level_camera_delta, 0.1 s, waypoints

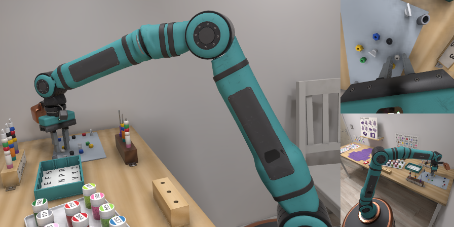R -402 354 973, 0 100 0, -65 0 -76, 27. Base. Camera 379, -1 25 97, 100 6 0

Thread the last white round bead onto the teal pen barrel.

R500506500 B500499500
